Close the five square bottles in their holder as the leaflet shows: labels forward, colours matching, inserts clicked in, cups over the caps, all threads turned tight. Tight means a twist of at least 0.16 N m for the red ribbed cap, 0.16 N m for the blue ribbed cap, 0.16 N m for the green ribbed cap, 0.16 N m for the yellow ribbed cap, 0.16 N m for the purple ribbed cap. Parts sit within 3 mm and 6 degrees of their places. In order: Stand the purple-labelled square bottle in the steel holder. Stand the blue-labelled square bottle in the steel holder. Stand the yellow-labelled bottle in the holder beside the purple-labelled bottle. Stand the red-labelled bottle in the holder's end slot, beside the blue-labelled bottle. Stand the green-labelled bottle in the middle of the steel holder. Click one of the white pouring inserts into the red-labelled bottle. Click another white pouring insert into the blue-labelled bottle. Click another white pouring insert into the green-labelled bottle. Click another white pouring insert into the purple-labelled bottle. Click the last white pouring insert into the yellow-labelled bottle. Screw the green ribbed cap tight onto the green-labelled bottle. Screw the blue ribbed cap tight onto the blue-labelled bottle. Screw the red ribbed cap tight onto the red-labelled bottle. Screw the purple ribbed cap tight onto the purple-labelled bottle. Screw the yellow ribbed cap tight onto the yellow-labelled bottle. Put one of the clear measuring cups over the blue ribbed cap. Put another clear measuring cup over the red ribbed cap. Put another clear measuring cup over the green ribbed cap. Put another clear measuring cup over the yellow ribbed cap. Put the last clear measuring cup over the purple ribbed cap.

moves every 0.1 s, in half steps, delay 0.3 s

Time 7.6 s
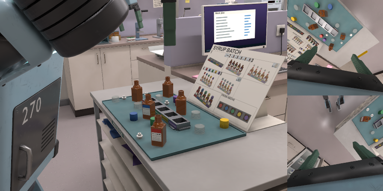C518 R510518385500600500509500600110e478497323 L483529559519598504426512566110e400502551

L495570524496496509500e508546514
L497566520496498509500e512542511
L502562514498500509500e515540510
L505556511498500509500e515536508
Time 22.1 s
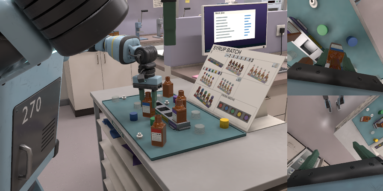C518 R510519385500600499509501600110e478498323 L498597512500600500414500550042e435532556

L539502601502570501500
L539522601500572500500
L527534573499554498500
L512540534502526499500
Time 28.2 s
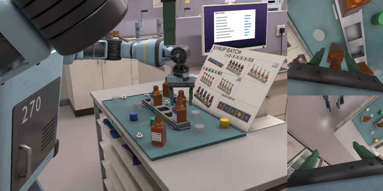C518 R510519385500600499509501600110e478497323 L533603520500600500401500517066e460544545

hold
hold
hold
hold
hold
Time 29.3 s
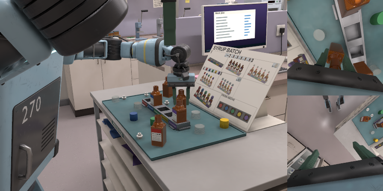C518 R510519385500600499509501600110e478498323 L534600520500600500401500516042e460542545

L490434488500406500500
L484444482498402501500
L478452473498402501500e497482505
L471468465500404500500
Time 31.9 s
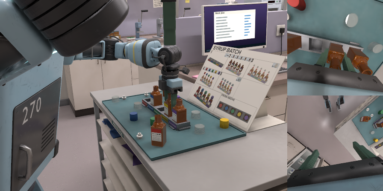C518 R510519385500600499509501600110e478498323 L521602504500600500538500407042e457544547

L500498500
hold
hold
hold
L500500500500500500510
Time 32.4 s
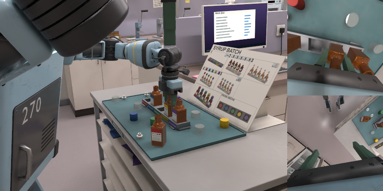C518 R510519385500600499509501600110e478498323 L521602504500600500538500407042e457544547

hold
hold
hold
L500494500
L500478500
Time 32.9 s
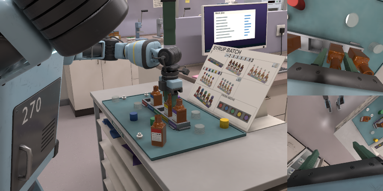C518 R510519385500600499509501600110e478498323 L521602504500600500538500407052e457544547

L499452498500510500514
L497420490500532500500
L494400481500556500500
L489404468500580500500
L485420454500594500500
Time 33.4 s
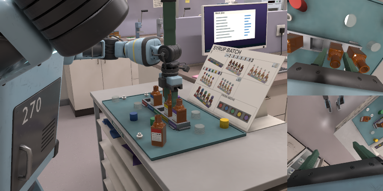C518 R510519385500600499509501600110e478498323 L520594504500600500532500405062e457541548

L482438438500600500500
L479454427500600500500
L475470420501600502500e542492471
L473484414501600502500e543486469
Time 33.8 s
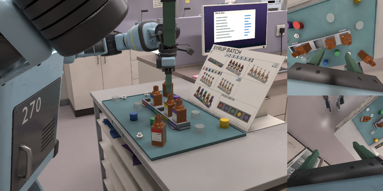C518 R510519385500600499509501600110e478498323 L518575496501600500472500404066e462538545

L473492412500600500500e543484467
L473500412500600500500e543490463
L473506412500600500500e544486458
L474520416498594501500e542496457
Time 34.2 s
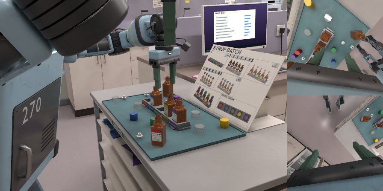C518 R510519385500600499509501600110e478498323 L513569478500600500414500449066e472536538

L477550426498580501500e537518460
L482570443500558500500e526532468
L489562470500530500500
L498540492
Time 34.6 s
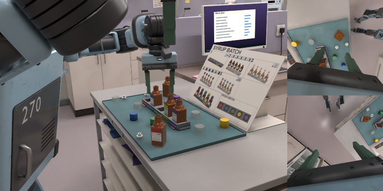C518 R510519385500600499509501600110e478498323 L507572460500600500402500518066e481536529

L500522500
hold
hold
hold
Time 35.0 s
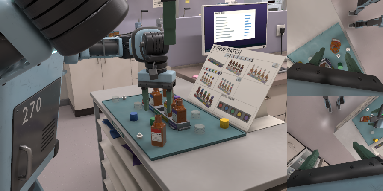C518 R510519385500600499509501600110e478498323 L505584454500600500407500537066e482540527

hold
L500514500
L500530500500502500500
L500544500
L500548500
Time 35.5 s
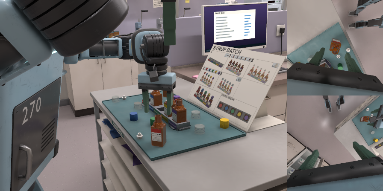C518 R510519385500600499509501600110e478498323 L505584454500600500407500537066e482541527

L500546500
L500538500
L500534500
L500532500
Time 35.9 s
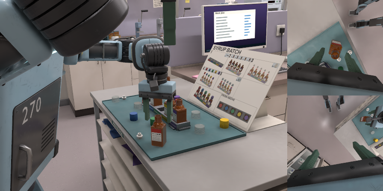C518 R510519385500600499509501600110e478498323 L505594454500600500407500538066e481545527

L500528500
L500520500
hold
hold
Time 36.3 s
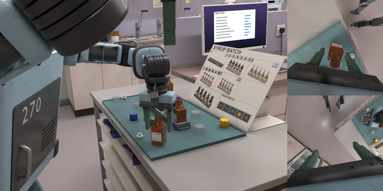C518 R510519385500600499509501600110e478498323 L505601454500600500407500538066e480548527

L500500500500500500467
hold
hold
hold
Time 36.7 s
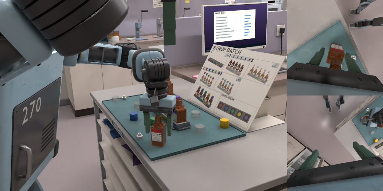C518 R510518385500600499509501600110e478498323 L505603454500600500407500538066e480549527

hold
hold
hold
hold
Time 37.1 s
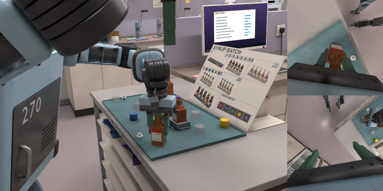C518 R510519385500600499509501600110e478498323 L505603454500600500407500538042e480549527

L500482500
L501460502500502500500
L500424508500504500500
L499398519500506500500
L499390542500512500500
L498396565500518500500
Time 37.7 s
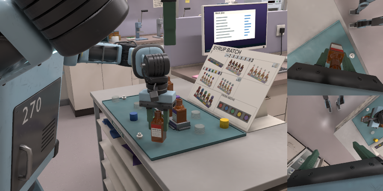C518 R510519385500600499509501600110e478498323 L505595455500600500408500539042e480545528

L496414588500522500500e446454559
L495434605500526500500e429462566
L496454616500528500500e417476565
L495468622500526500500
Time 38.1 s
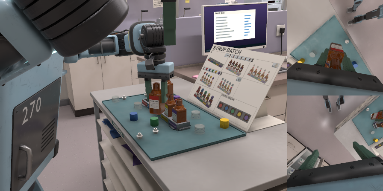C518 R510519385500600500509500600110e478498323 L505573468500600500413500550042e473535537

L497482626502526499500
L495492626502526499500
L495496626502526499500
L495498626502528499500
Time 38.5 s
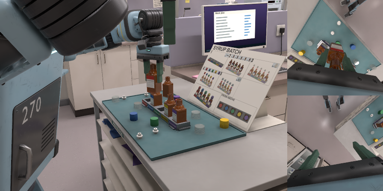C518 R510519385500600500509500600110e478498323 L504566494500600500425500566042e454531550

L495498626502528499500
L497498626502526499500
L497502626500526500500
L495510622500526500500
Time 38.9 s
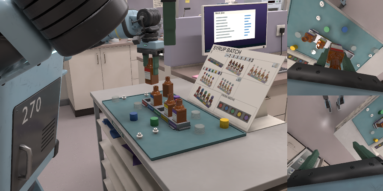C518 R510519385500600500509500600110e478498323 L502566521500600500440500580042e436530556

L495538607502524499500
L497570584502520499500
L499596548502514499500
L501606516502508499500
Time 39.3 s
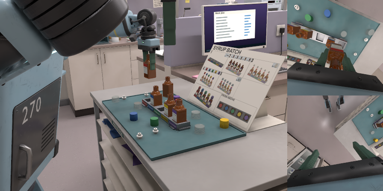C518 R510518385500600499509500600110e478498323 L501569546500600499456501590042e426528558

L500586500
L501554496500502500500
L501524496
L499508498
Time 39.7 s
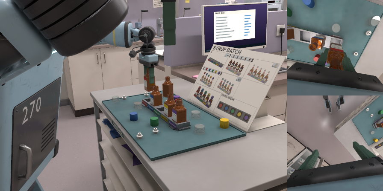C518 R510519385500600499509501600110e478498323 L501589553500600500462500592042e424528558

hold
hold
hold
L499510498
L498522499
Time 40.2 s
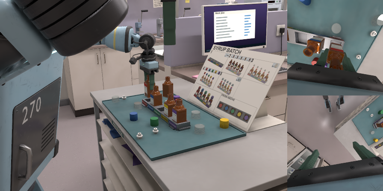C518 R510518385500600499509501600110e478498323 L501593553500600500462500593042e424528558

L498530499
L500530500
L500528500
L500524500
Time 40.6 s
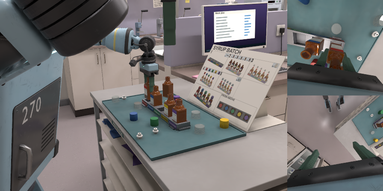C518 R510519385500600499509501600110e478498323 L501597553500600500462500593042e425529558

hold
L500504500
hold
hold
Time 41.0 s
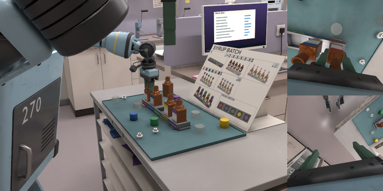C518 R510519385500600499509501600110e478498323 L501602553500600500462500593042e426529558

L500498500
hold
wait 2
L500500500500500500510
hold
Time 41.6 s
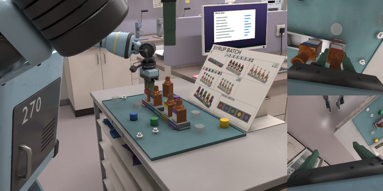C518 R510519385500600499509501600110e478498323 L501602553500600500462500593042e426529558

hold
hold
L500494500500498500500
L500480500500494500500
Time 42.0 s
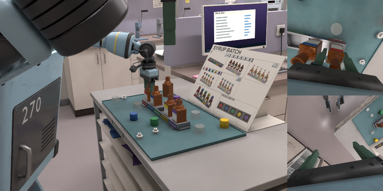C518 R510519385500600499509501600110e478498323 L501602553500600500462500593052e426529558

L502462501500480500514
L506440507500452500500
L510426512500428500500
L516426520500412500500
L525438528500406500500
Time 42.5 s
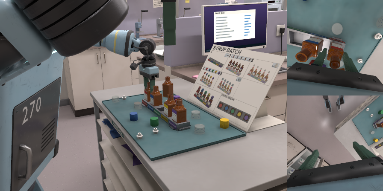C518 R510519385500600499509501600110e478498323 L501596553500600500452500588060e425528558

L533452536500406500500
L540464545498406501500
L544478552498404501500
L547490555500404500500
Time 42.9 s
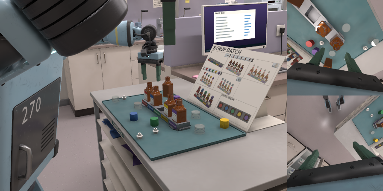C518 R510519385500600499509501600110e478498323 L505581558500600500409500540066e429529557

L548496557502406499500
L548504559502410499500e565510479
L551518560502420499500
L544528552502438499500
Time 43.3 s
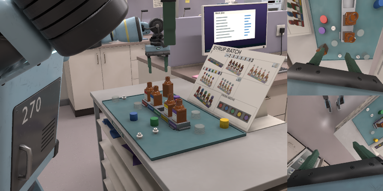C518 R510519385500600499509501600110e478498323 L515577569500600499404500471066e441533555

L525538530502468499500
L510532512502490499500
L501518502
hold
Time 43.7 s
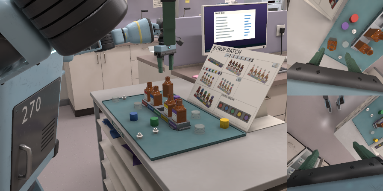C518 R510519385500600499509501600110e478498323 L524581580500600499432499426066e454535550

hold
hold
hold
hold
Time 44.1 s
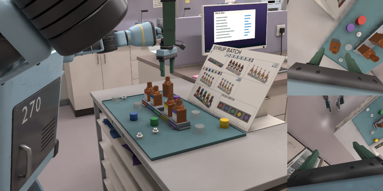C518 R510518385500600499509501600110e478498323 L525584581500600500433500425066e454536549

L500514500
L500530500
L501544502
L502550501
L502546499
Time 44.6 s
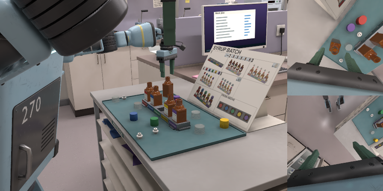C518 R510519385500600499509500600110e478498323 L525587581500600500433500426066e454537550

L500538500
L500534500
L500532500
L500526500
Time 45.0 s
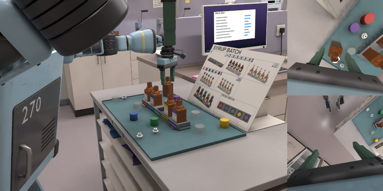C518 R510519385500600499509501600110e478498323 L525597581500600500433500425066e455540549

L500520500
L500510500
hold
L500500500
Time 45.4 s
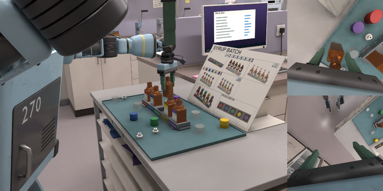C518 R510519385500600499509501600110e478498323 L525603581500600500433500426066e455541549

L500500500502500499467
hold
L500500500500500500500
L500500500
hold
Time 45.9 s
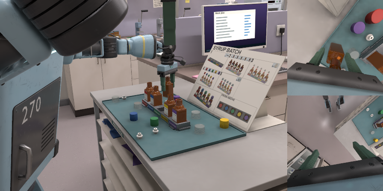C518 R510519385500600499509501600110e478498323 L525603581500600500433500425057e455542549

hold
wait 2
L500484500
L499464498500498500500
L498430494500484500500
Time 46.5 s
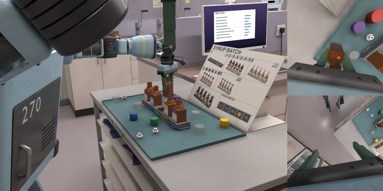C518 R510519385500600499509501600110e478498323 L525603581500600500433500426042e455542549

L498406486500468500500
L496398472500442500500
L492408457498420501500
L490428445498412501500
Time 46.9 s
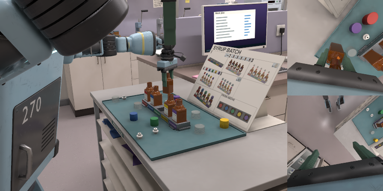C518 R510518385500600499509501600110e478498323 L525593580500600500439500420042e453537550

L488444435498412499500
L488462429500416500500
L487474425498416501500
L486484423498418501500
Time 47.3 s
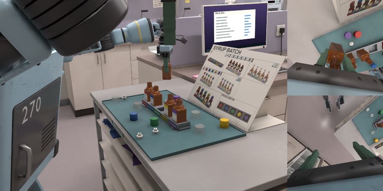C518 R510519385500600499509501600110e478498323 L523575570500600500492500400042e448534552

L486490421498418501500
L485496419498418501500
L485500417498416501500
L486500416498414501500
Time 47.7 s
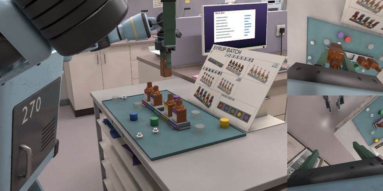C518 R510519385500600499509501600110e478498323 L520570554500600501552500414042e445533554

L486500415496414501500e504496499
L486504415498414501500
L486524421498412501500
L488552429498412501500
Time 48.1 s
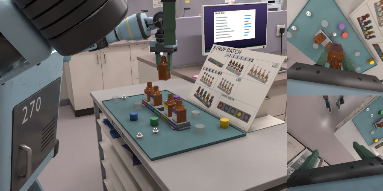C518 R510519385500600499509501600110e478498323 L517569537500600501592500461042e444533554

L491578455498430501500
L497596482498454501500
L499582498498476501500
L499554502
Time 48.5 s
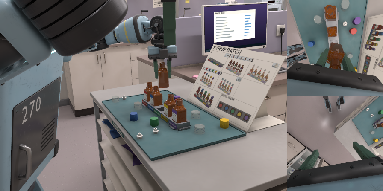C518 R510519385500600499509501600110e478498323 L514577521500600500597500523042e445535553

L501526502
hold
hold
hold
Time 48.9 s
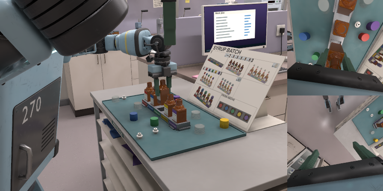C518 R510518385500600499509501600110e478498323 L514592520500600500593500538042e444537554

hold
L498510499
L498522499
L498530501
L501530502
